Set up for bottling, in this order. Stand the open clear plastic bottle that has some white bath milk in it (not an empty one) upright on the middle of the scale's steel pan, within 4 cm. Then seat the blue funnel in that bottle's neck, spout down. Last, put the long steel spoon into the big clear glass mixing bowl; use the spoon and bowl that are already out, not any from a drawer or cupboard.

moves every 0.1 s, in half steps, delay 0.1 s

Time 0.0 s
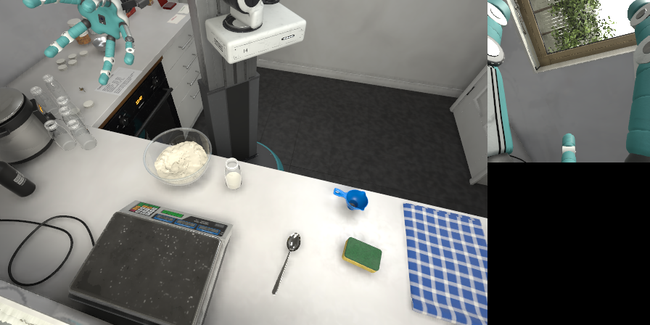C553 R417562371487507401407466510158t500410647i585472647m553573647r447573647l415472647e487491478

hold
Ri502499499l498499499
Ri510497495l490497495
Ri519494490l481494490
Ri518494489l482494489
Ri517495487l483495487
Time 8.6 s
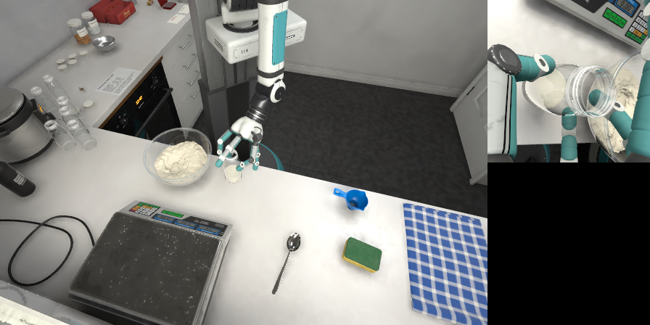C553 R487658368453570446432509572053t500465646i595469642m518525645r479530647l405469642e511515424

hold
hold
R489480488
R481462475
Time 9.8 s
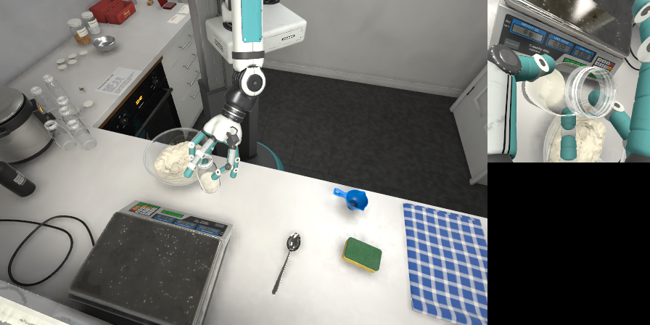C553 R469635341454570445429509570053t500465646i589471645m517525645r478530647l411471645e497507433

R444488423498498500500
R442494425498496500500
R442498425
R442498425498496500500
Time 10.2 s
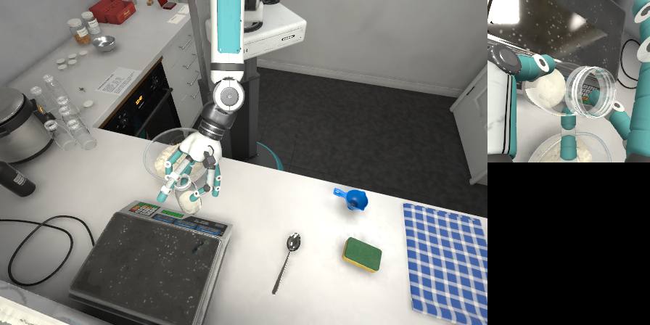C553 R457634324455570444428510569053t500465646i589471645m517525645r478530647l411471645e491513426

R444498423498496500500
R444498423500496500500
R444498423500496500500
R447500426498494500500
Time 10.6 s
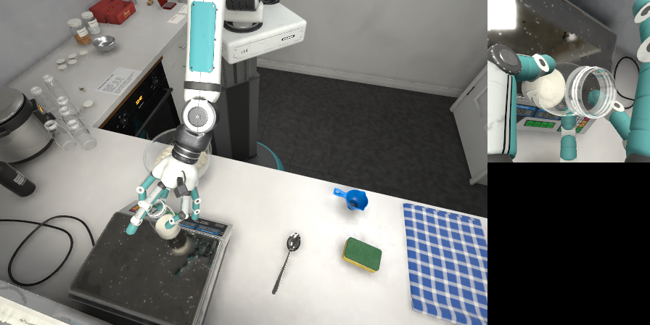C553 R445634307457570443426509567053t500465646i589471645m517525645r478530647l411471645e485522418

R453502434
R459506444498496500500
R474512463
R485518481
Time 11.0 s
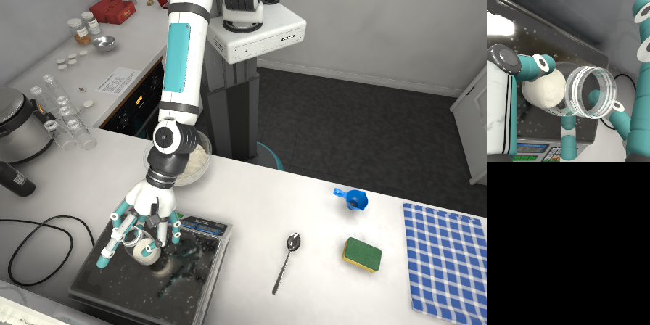C553 R436636295459570441425510565053t500465646i589471645m517525645r478530647l411471645e480531411

R496522494
R500526500
R502526502
R502524504
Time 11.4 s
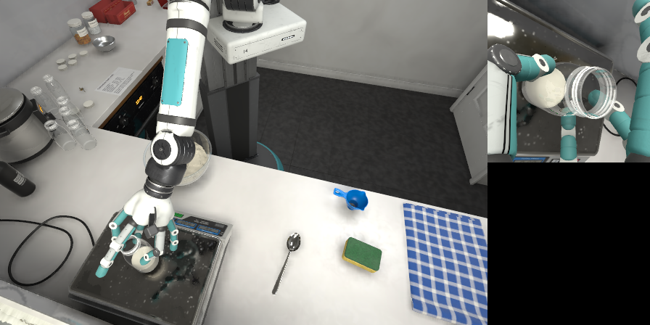C553 R435642293459569441424510565053t500465646i589471645m517525645r478530647l411471645e479536409

R500512504
R500504504
hold
hold
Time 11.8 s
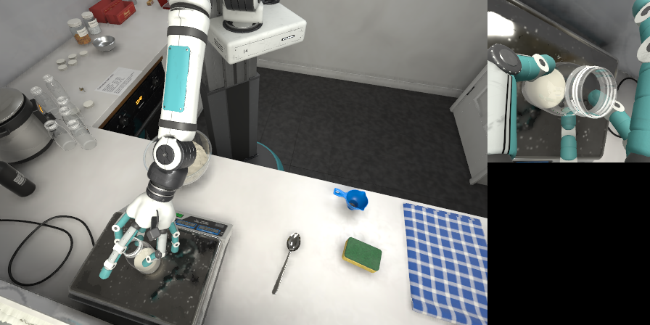C553 R435644293459569441424510565052t500465646i589471645m518525645r478529646l411471645e479537408

R502498504t500505498m499498499r503495498
Rt500501500m499500500r500500501
R502496504t500499500m500501500r499500500
R500496506m500501500r499500500
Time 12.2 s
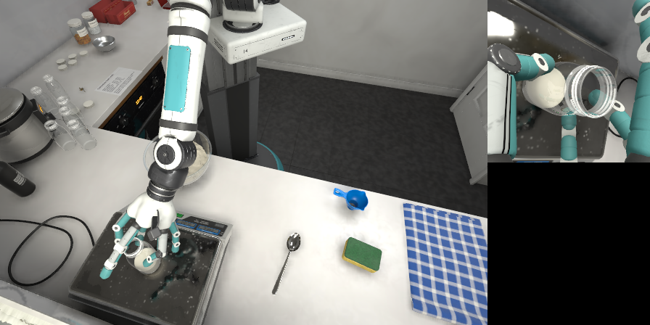C553 R436644293459569441424510565055t500463646i589471645m518526645r478531647l411471645e479537408

R500496506t500499500m501501500r499501500
R502494504m501501500r499501500
R502494504t500495499i502499499m503504500r497504499l498499499
R504492508t500491500i511496494m507509501r495506500l489496494
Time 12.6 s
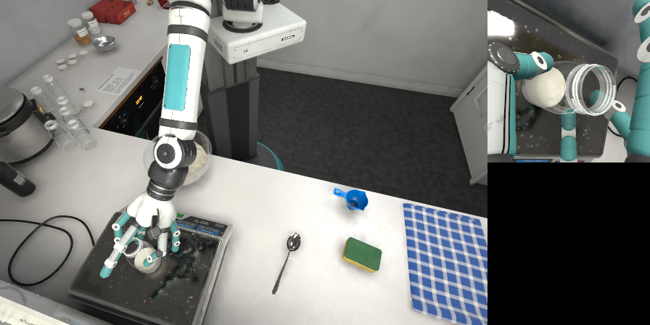C553 R436644294459569441424510565059t500461646i589471645m519527645r477532647l411471645e479536409

R511480518t500490501i516495491m509512502r495508500l484495491
R519464529t500494501i515495490l485495490
R526452539i512496491l488496491
R532450545i509497493l491497493
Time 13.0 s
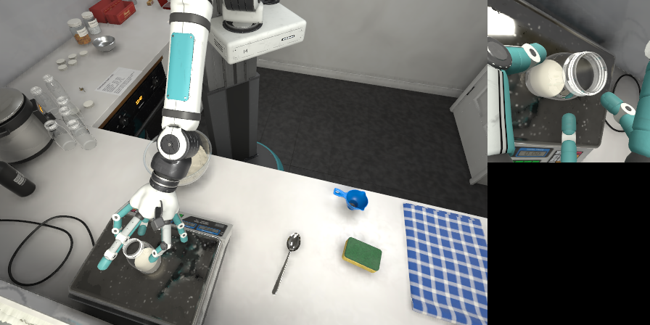C553 R439637299459569441424510565080t500452647i606466635m528538647r472539647l394466635e481529413

R538452546502496502500i506498495m501501500l494498495
R544456546504492504500t500502500i503499497m499498500r501498500l497499497
R560468545506486508500t500506500m497495500r503495500
R578482546511476512500t500509500m495492500r505493500
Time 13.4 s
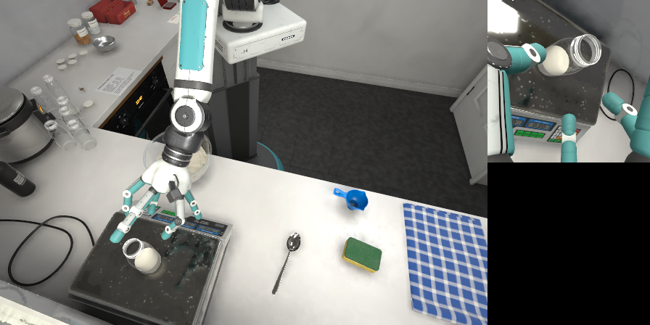C553 R449629308460569440420506560077t500454647i612464630m527537647r473538647l388464630e486518421

R596496546513466517500t500510500m494491500r506491500
R606504543515460521500t500511500m493491500r507491500
R612510541515458523500t500511500m493491500r507491500
R612512541515456523500t500511500m493491500r507490500
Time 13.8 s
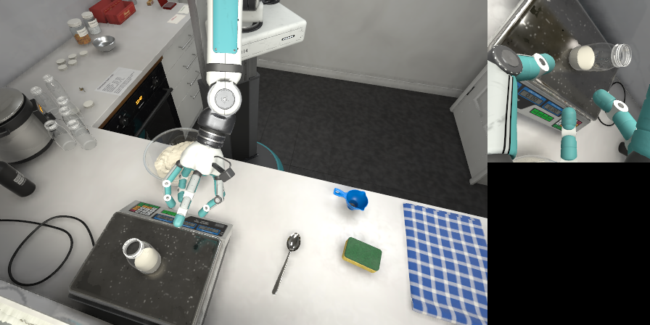C553 R471629317467570437407488536050t500468647i613464629m519527647r480528647l387464629e494512427

R610512541513454523500t500511500m493491500r507490500
R608514541513454525500t500506500m496495500r503495500
R608516543511454526500t500504499m497496499r503496499
R608518543511454524500t500504498i499500501m498496498r503496498l501500501
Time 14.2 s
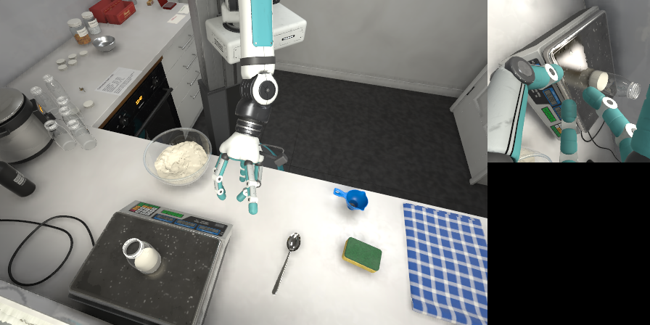C553 R495633326475570433405468501031t500477647i613464629m514519647r486519647l387464629e503509431

R604518543511454524500t500501500i500499500m499499500r501498500l500499500
R602520541509454524500t500502499i500500501m499498499r501499499l500500501
R600522539507456524500t500504498i496501503m497497498r502497498l504501503
R598524541507456524500t500499500i500501500m500500501r500500501l500501500
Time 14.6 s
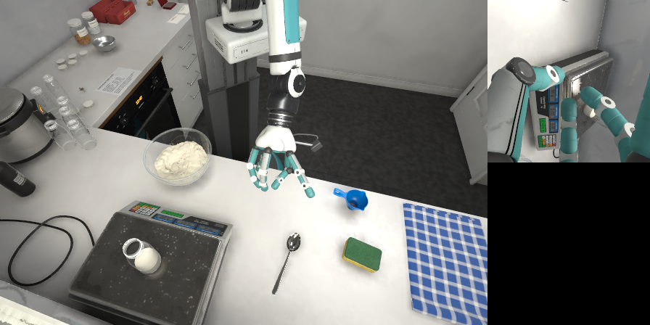C553 R518637334485571431418452468024t500481645i612464630m512516645r488516645l389464630e511509433

R596524542505456524500i502500498m501501501r499501501l498500498
R594528542505456524500t500497502i502499498l498499498
R594530542505456524500i502499498l498499498
R594528540503454524500i502499498l498499498
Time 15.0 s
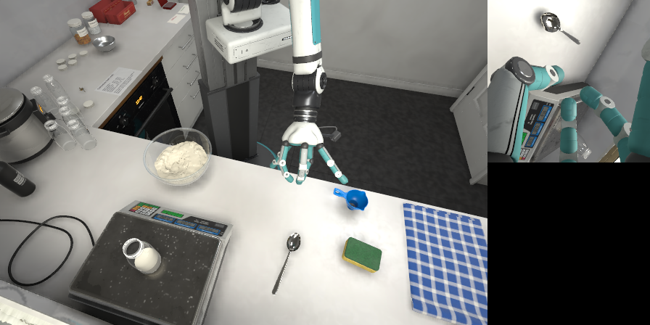C553 R539643343494572431443441443027t500478647i609465633m512517646r487517646l391465633e520511434

R594528542503454524500i504499496l496499496
R594530542501456524500
R594530542501456524500
R594530542501454524500i502499498l498499498
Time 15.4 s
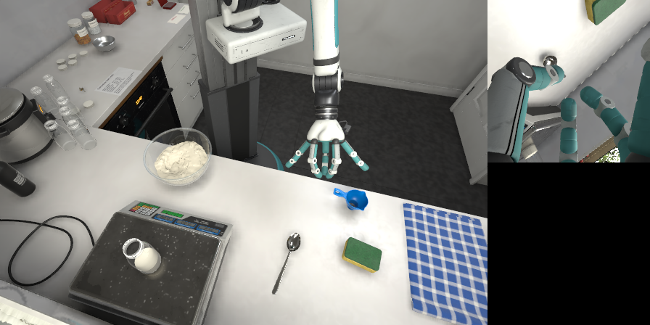C553 R560650352504572431476434429027t500478647i609465633m513517646r487517646l391465633e530514434

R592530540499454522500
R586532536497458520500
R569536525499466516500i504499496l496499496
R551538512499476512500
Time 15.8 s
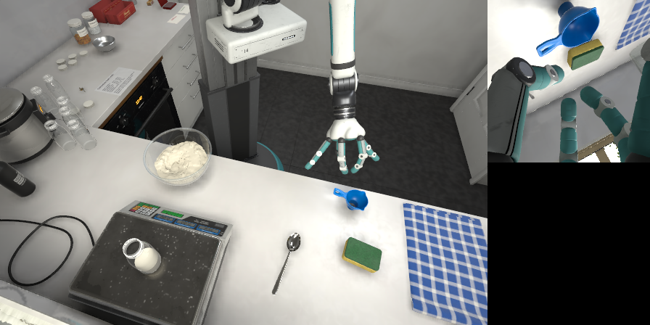C553 R578658360513573433509432428027t500478647i609465633m513517647r487517646l391465633e540520435

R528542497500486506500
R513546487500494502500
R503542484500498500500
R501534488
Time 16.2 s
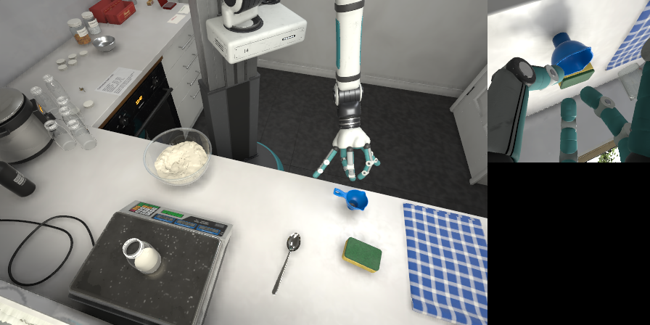C553 R583667358514573434516432428027t500478647i609465633m513517646r487517646l391465633e545529431

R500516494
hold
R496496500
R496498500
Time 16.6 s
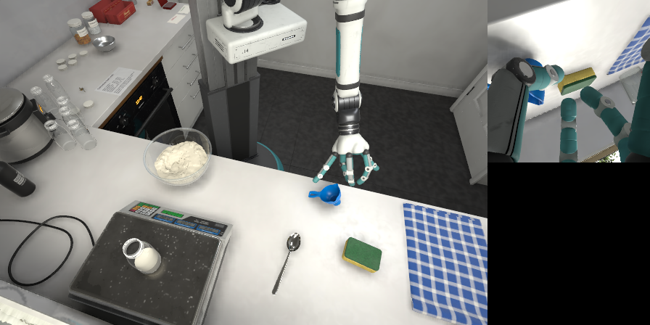C553 R583670357514573433516432428027t500478647i609465633m513517647r487517646l391465633e546531429

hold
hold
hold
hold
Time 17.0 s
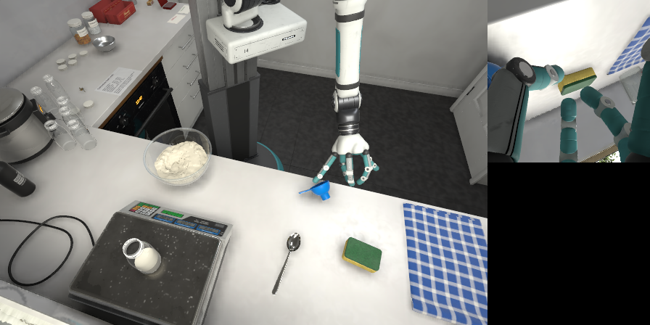C553 R583670357515573433516432428027t500478647i609465633m513517647r487517646l391465633e546531429

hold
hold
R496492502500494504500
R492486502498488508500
